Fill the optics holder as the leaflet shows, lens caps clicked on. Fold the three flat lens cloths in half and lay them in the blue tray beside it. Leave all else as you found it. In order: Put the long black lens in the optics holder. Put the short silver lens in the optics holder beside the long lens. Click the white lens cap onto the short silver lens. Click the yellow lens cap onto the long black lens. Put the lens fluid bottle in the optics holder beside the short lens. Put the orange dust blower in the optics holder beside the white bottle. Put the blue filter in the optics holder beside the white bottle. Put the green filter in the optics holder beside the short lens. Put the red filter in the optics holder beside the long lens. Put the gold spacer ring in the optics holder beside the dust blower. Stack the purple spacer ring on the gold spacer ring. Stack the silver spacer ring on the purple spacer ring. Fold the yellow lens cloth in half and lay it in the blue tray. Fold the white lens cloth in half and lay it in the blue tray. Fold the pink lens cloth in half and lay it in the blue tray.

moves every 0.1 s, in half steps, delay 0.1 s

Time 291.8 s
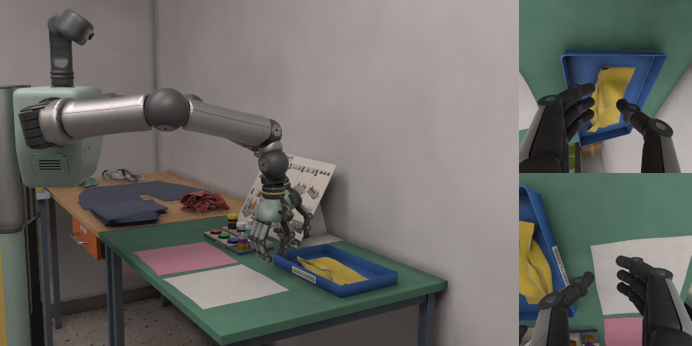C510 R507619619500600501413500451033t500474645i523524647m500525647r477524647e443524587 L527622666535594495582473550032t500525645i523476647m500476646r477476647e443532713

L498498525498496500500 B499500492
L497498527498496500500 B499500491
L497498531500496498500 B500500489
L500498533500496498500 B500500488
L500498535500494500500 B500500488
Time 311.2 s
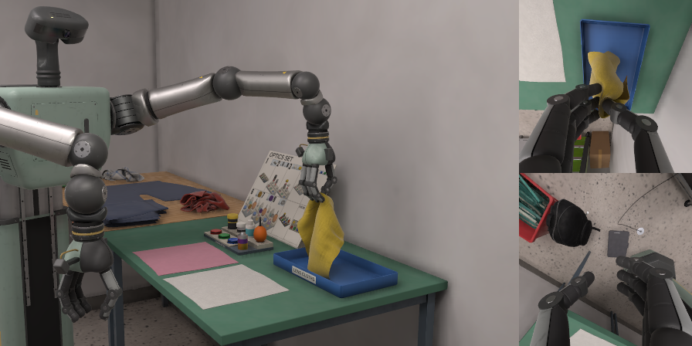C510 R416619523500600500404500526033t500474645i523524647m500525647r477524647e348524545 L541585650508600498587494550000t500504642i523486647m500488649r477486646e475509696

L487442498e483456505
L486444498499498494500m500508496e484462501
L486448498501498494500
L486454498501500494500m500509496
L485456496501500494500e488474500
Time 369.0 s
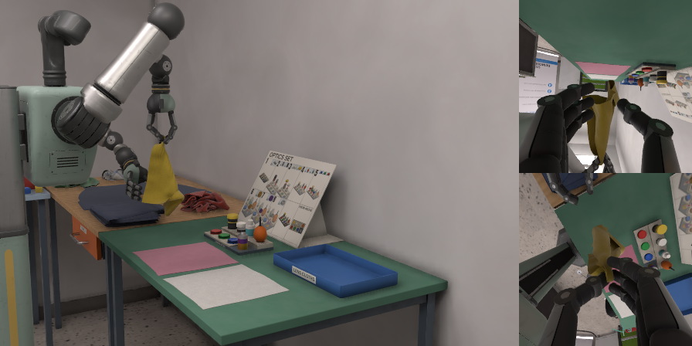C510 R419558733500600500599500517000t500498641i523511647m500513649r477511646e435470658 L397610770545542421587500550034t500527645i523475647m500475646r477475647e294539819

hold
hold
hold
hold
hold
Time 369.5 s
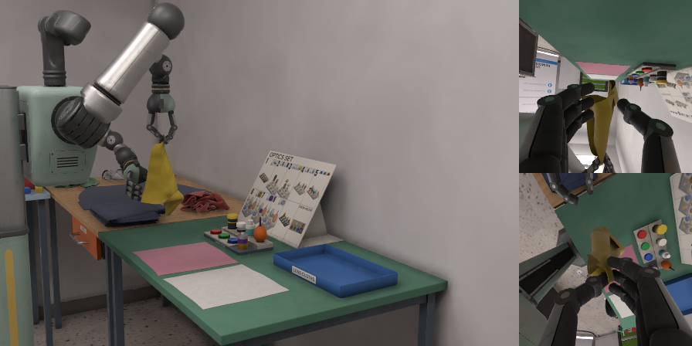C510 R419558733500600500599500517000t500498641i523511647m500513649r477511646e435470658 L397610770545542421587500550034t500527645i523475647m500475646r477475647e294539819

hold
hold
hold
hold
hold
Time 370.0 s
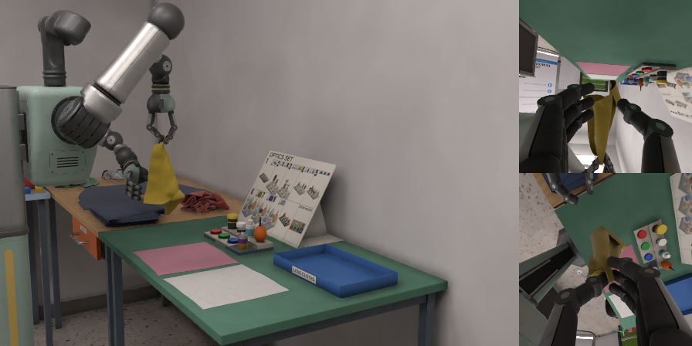C510 R419558733500600500599500517000t500498641i523511647m500513649r477511646e435470658 L397610770545542421587500550034t500527645i523475647m500475646r477475647e294539819

hold
hold
hold
hold
hold
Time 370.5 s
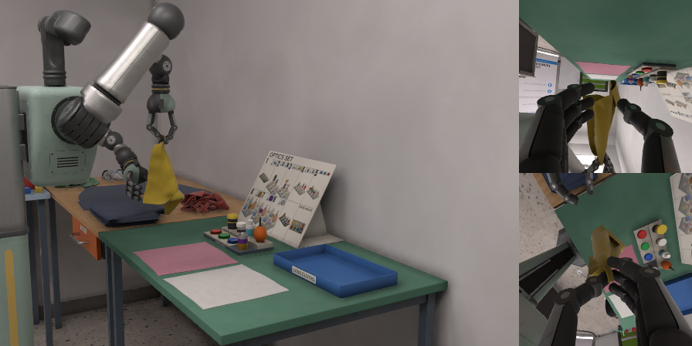C510 R419558733500600500599500517000t500498641i523511647m500513649r477511646e435470658 L397610770545542421587500550034t500527645i523475647m500475646r477475647e294539819

hold
hold
hold
hold
hold
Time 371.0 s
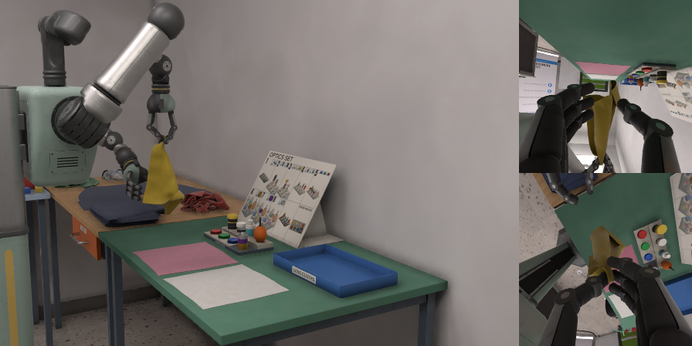C510 R419558733500600500599500517000t500498641i523511647m500513649r477511646e435470658 L397610770545542421587500550034t500527645i523475647m500475646r477475647e294539819

hold
hold
hold
hold
hold
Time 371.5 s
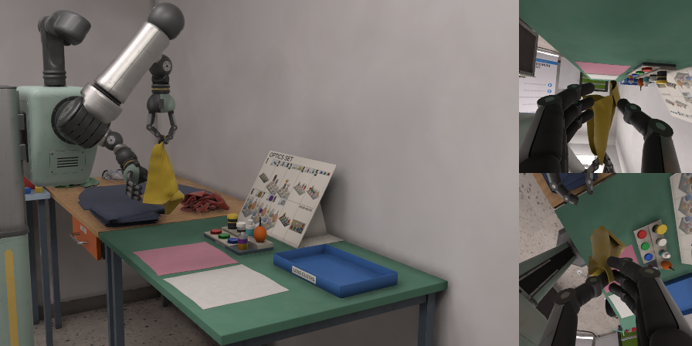C510 R419558733500600500599500517000t500498640i523511647m500513649r477511646e435470658 L397610770545542421587500550034t500527645i523475647m500475646r477475647e294539819

hold
hold
hold
hold
hold
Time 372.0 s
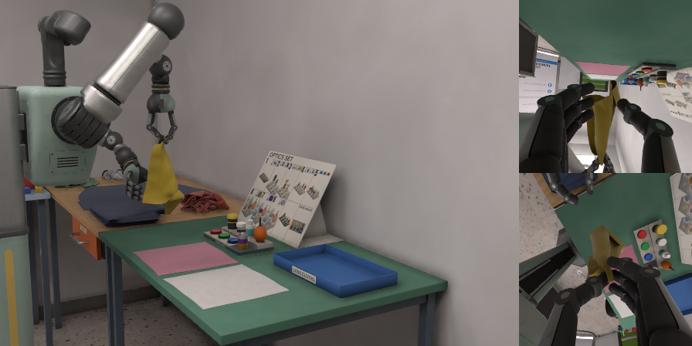C510 R419558733500600500599500517000t500498640i523511647m500513649r477511646e435470658 L397610770545542421587500550034t500527645i523475647m500475646r477475647e294539819

hold
hold
hold
R499498496500508500500
R499498496500514500500
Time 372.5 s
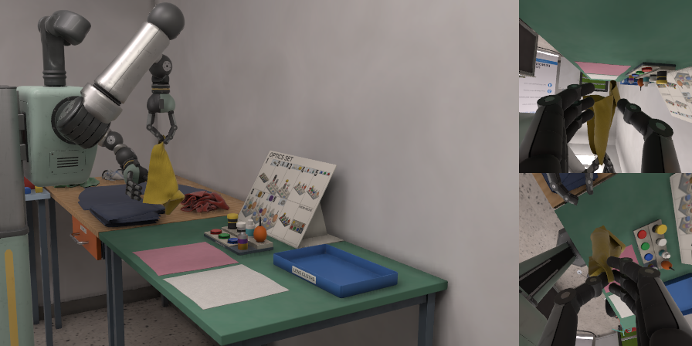C510 R419558733500600500599500515000t500498640i523511647m500514649r477511646e435470658 L397610770545542421587500550034t500527645i523475647m500475646r477475647e294539819

R499498496500518500500
R499498494500522500500
R501500494500526500500
R501500494500526500500
R499498496500528500500
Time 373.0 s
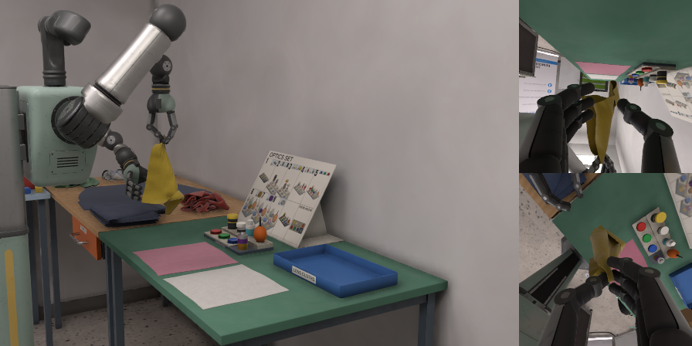C510 R419558732500600500600500494000t500498640i523511647m500514649r477511646e436471658 L397610770545542421587500550034t500527645i523475647m500475646r477475647e294539819

R499498496502530500500
R501498494502532500500
R501498494500534500500
R501500494500536500500
R501500494500536500500
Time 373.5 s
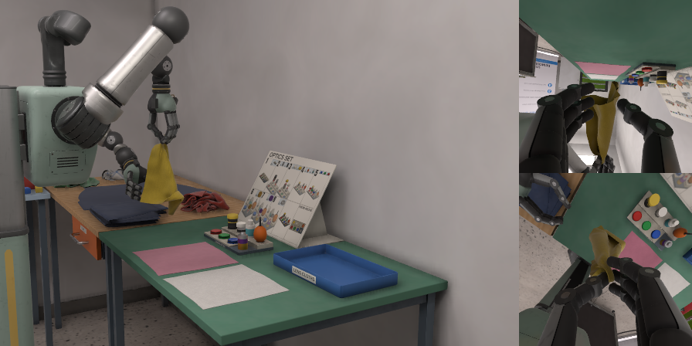C510 R419558732500600500593500464000t500498640i523511647m500514649r477511646e438473658 L397610770545542421587500550034t500527645i523475647m500475646r477475647e294539819

R501498494500538500500e498500500
R499498494500538500500e487488496
R499498494500536500500
R501498494500536500500
R501500494500538500500
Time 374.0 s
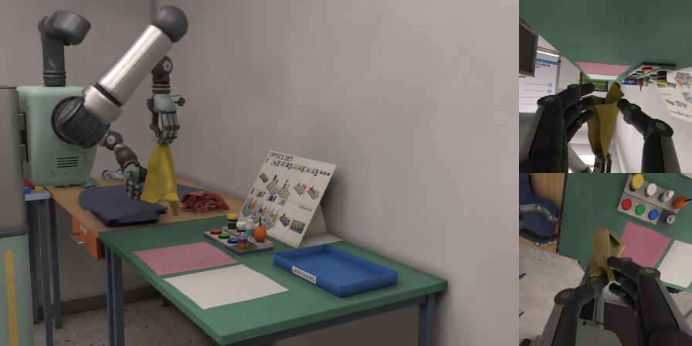C510 R419558731500600500575500433000t500498640i523511647m500514649r477511646e438472657 L397609770545542421587500550034t500527645i523475647m500475646r477475647e294539819

R501500494500536500500
R501500494500536500500e502502502
R499498494500534500500e495494497
R499498494500532500500e489488496
R501498496500532500500
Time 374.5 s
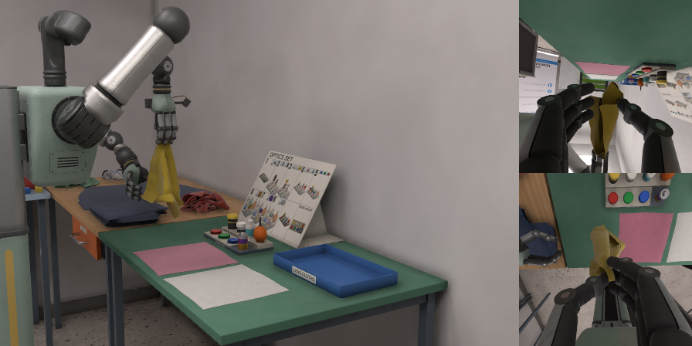C510 R420558730500600499549499413000t500498640i523511647m500514649r477511646e438472656 L397609770545542421587500550034t500527645i523475647m500475646r477475647e294539819

R501498496502530500500
R501498496502526500500
R501498494500524500500
R499498494500524500500
R499500496500520500500
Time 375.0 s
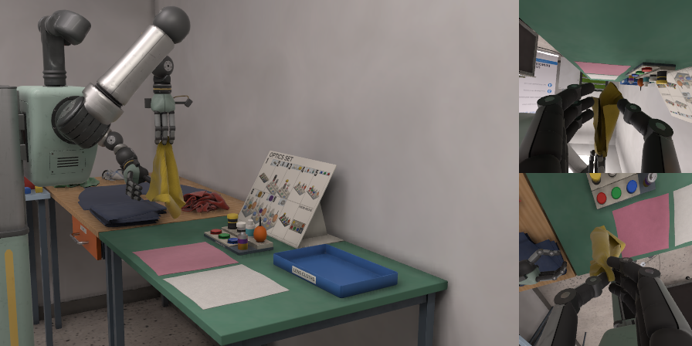C510 R420558730500600500525500403000t500498640i523511647m500514649r477511646e439473656 L397610770545542421587500550034t500527645i523475647m500475646r477475647e294539819

R499500496500516500500
R499498496500510500500
hold
hold
hold
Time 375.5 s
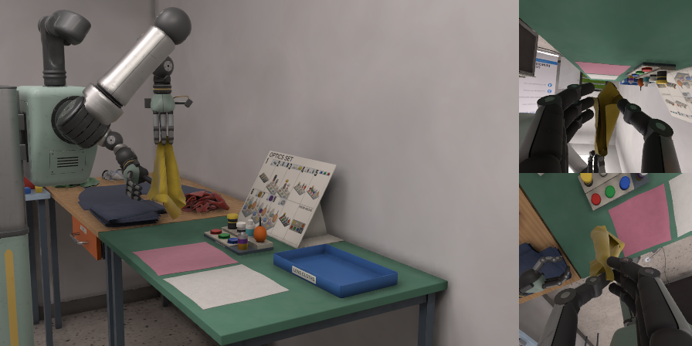C510 R420558730500600500517500401000t500499640i523511647m500514649r477511646e439473656 L397610770545542421587500550034t500527645i523475647m500475646r477475647e294539819

hold
hold
hold
hold
hold
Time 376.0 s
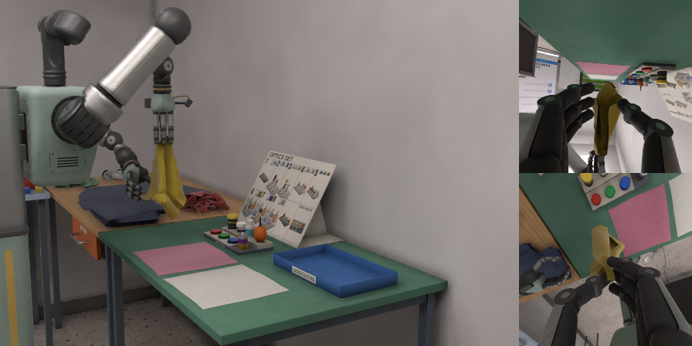C510 R420558730500600500517500402000t500499640i523511647m500514649r477511646e439473656 L397610770545542421587500550034t500527645i523475647m500475646r477475647e294539819

hold
hold
hold
hold
hold
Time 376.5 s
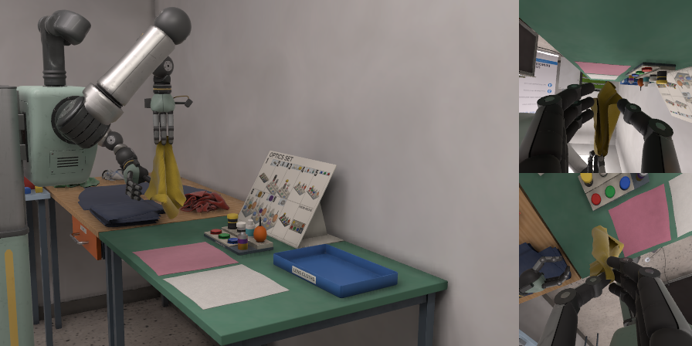C510 R420558730500600500517500402000t500499640i523511647m500514649r477511646e439473656 L397610770545542421587500550034t500527645i523475647m500475646r477475647e294539819

hold
hold
hold
hold
hold
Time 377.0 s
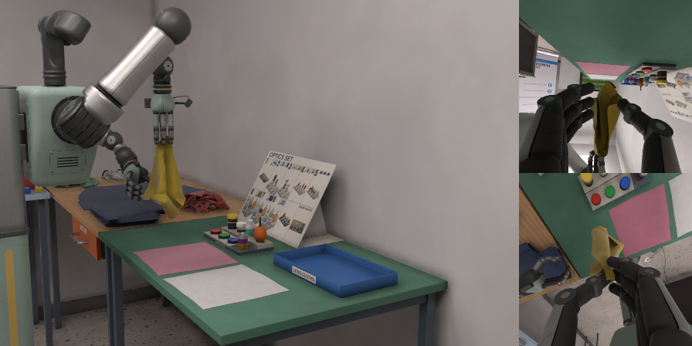C510 R420558730500600500517500402000t500499640i523511647m500514649r477511646e439473656 L397610770545542421587500550034t500527645i523475647m500475646r477475647e294539819

hold
hold
hold
hold
hold
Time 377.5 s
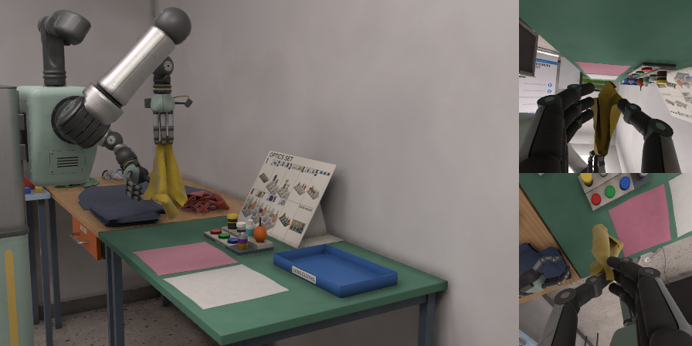C510 R420558730500600500517500402000t500498640i523511647m500514649r477511646e439473656 L397610770545542421587500550034t500527645i523475647m500475646r477475647e294539819

hold
hold
hold
hold
hold
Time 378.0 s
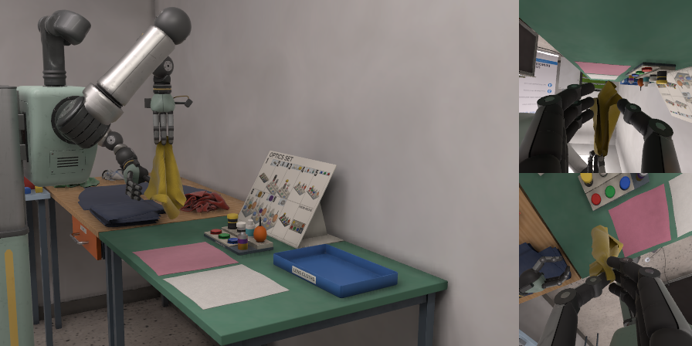C510 R420558730500600500517500402000t500498640i523511647m500514649r477511646e439473656 L397610770545542421587500550034t500527645i523475647m500475646r477475647e294539819

hold
hold
hold
hold
hold
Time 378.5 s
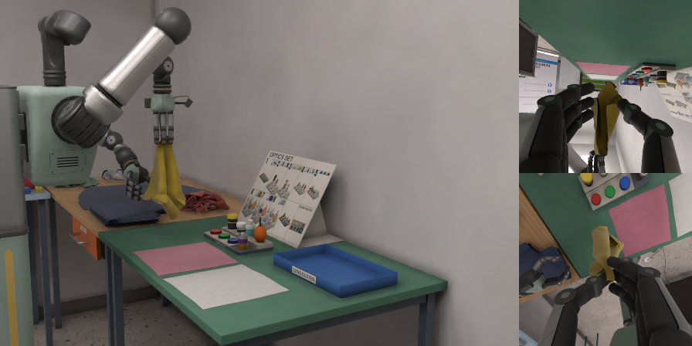C510 R420558730500600500517500402000t500498640i523511647m500514649r477511646e439473656 L397610770545542421587500550034t500527645i523475647m500475646r477475647e294539819

hold
hold
hold
hold
hold
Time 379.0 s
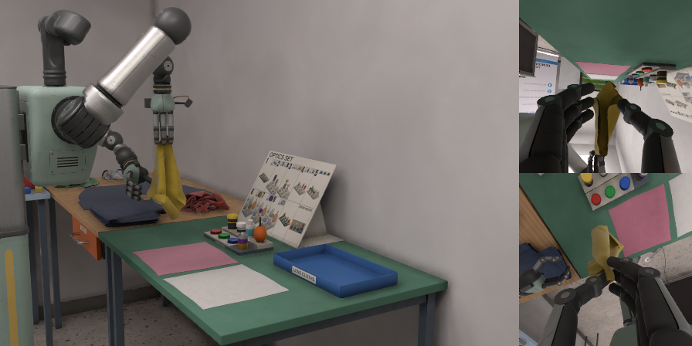C510 R420558730500600500517500402000t500498640i523511647m500514649r477511646e439473656 L397610770545542421587500550034t500527645i523475647m500475646r477475647e294539819

hold
hold
hold
hold
hold
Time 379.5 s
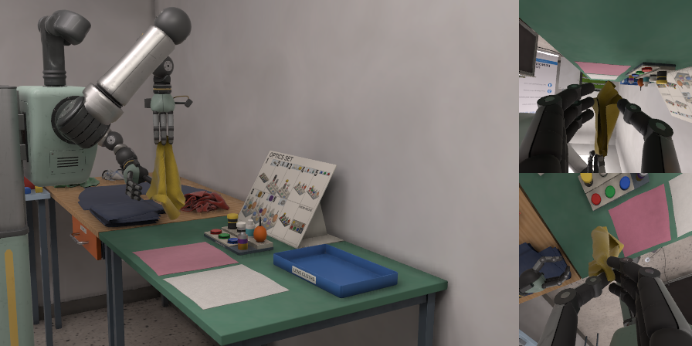C510 R420558730500600500517500402000t500498640i523511647m500514649r477511646e439473656 L397610770545542421587500550034t500527645i523475647m500475646r477475647e294539819

hold
hold
hold
hold
hold
hold
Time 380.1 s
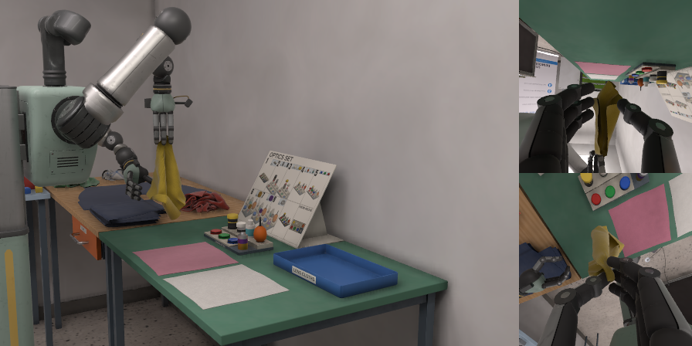C510 R420558730500600500517500402000t500498640i523511647m500514649r477511646e439473656 L397610770545542421587500550034t500527645i523475647m500475646r477475647e294539819

hold
hold
hold
hold
hold
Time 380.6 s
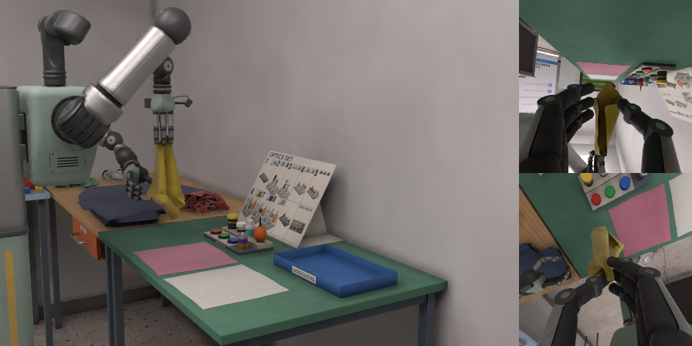C510 R420558730500600500517500402000t500498640i523511647m500514649r477511646e439473656 L397610770545542421587500550034t500527645i523475647m500475646r477475647e294539819

hold
hold
hold
hold
hold
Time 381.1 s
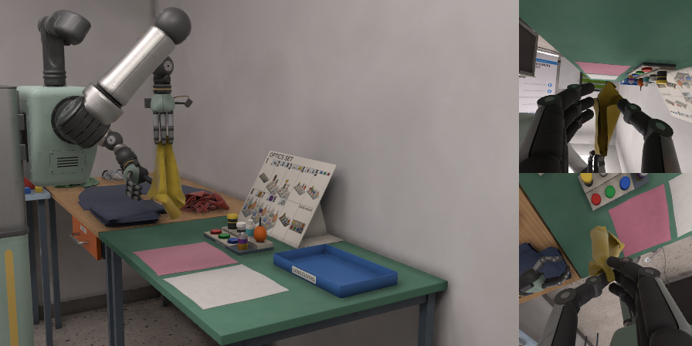C510 R420558730500600500517500402000t500498640i523511647m500514649r477511646e439473656 L397610770545542421587500550034t500527645i523475647m500475646r477475647e294539819

hold
hold
hold
hold
hold
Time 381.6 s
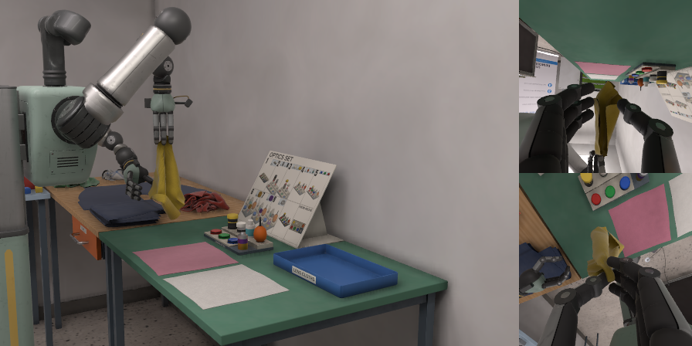C510 R420558730500600500517500402000t500498640i523511647m500514649r477511646e439473656 L397610770545542421587500550034t500527645i523475647m500475646r477475647e294539819

L499496496
L498486488t500503500i500496500m500496500r500496500
L497476482t500504500
L498470476
L497466470m500498500
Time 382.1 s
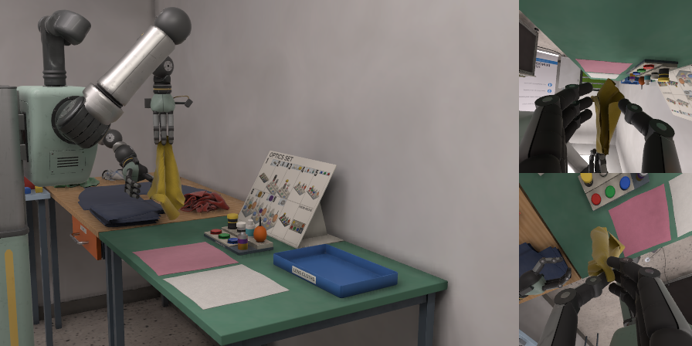C510 R420558730500600500517500402000t500498640i523511647m500514649r477511646e439473656 L397605767545542421587500550040t500530645i523472647m500472647r477472647e292539818

L499468468r500499500
L498472466
L500478464
L500482464
L502488463
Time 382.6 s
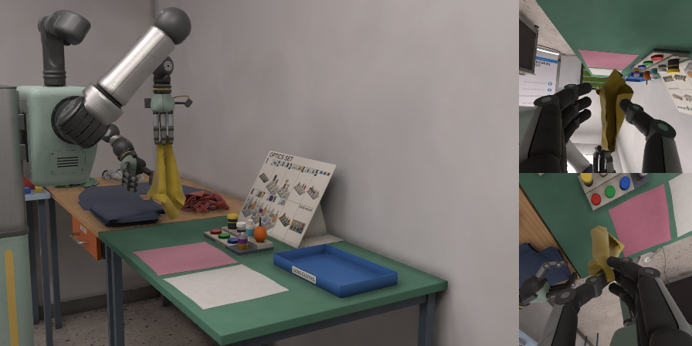C510 R420558730500600500517500402000t500498640i523511647m500514649r477511646e439473656 L397599759545542421587500550042t500531645i523471647m500471647r477471647e290539817

L502494465
L507502468
L509508472
L512512476500502500500
L511510480
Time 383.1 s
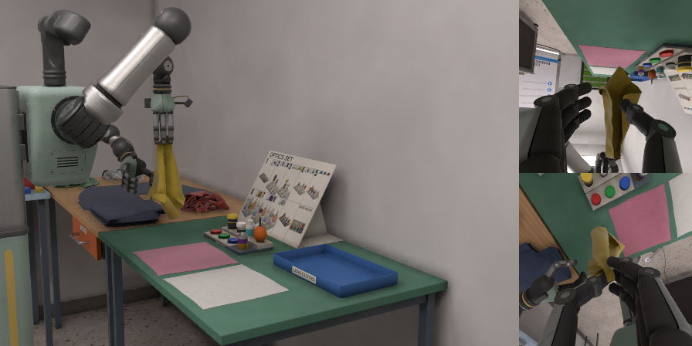C510 R420558730500600500517500402000t500498640i523511647m500514649r477511646e439473656 L399600751545542421587500549042t500531645i523471647m500471647r477471647e295539819

L506506487
hold
hold
hold
hold
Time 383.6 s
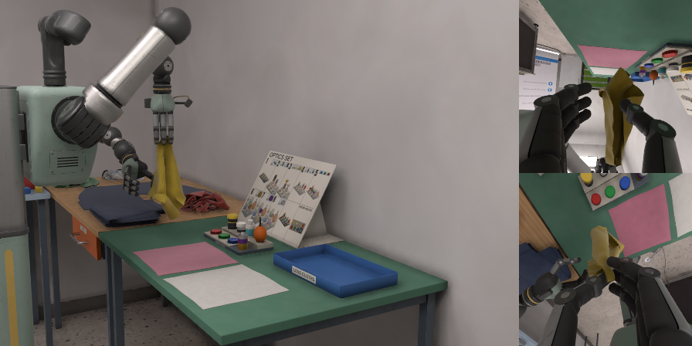C510 R420558730500600500517500402000t500498640i523511647m500514649r477511646e439473656 L400601750545542421587500549042t500531645i523471647m500471647r477471647e296539820

hold
hold
hold
hold
hold
hold
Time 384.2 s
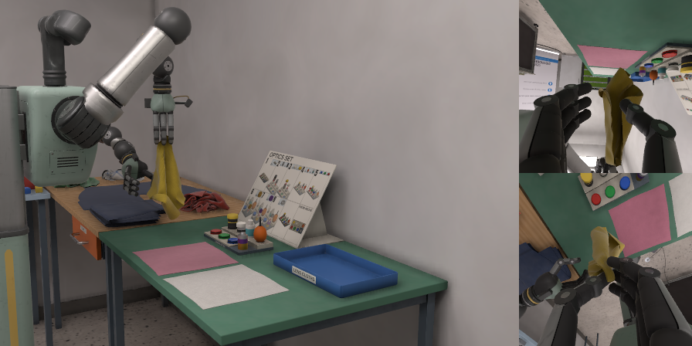C510 R420558730500600500517500402000t500498640i523511647m500514649r477511646e439473656 L400601750545542421587500549042t500531645i523471647m500471647r477471647e296539820

hold
hold
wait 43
L504504489
L511510480
L514514475
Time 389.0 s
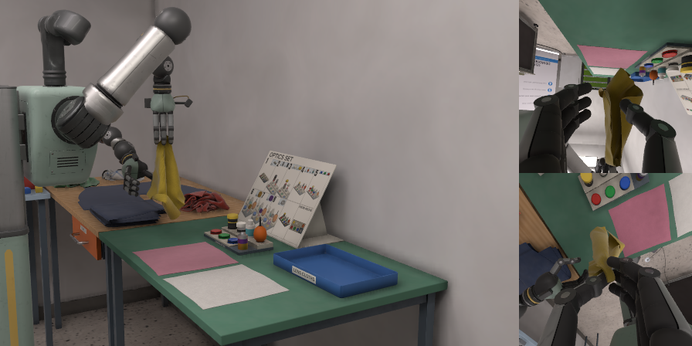C510 R420558730500600500517500402000t500498640i523511647m500514649r477511646e439473656 L400602748545542421587500549042t500531645i523471647m500471647r477471647e299539821

L516516475
L516514475
L514514475
L510510478
L507508483
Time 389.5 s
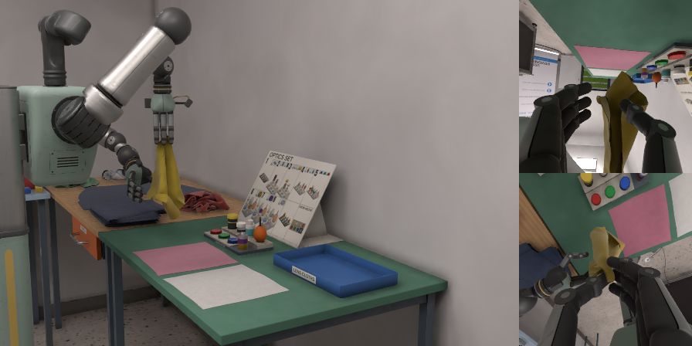C510 R420558730500600500517500402000t500498640i523511647m500514649r477511646e439473656 L405606742544542421587501549042t500531645i523471647m500471647r477471647e307540823

L504504489
hold
hold
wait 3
Lt500492500i500507500m500508500r500508500
Lt500487500i500505502m500509499r500505502
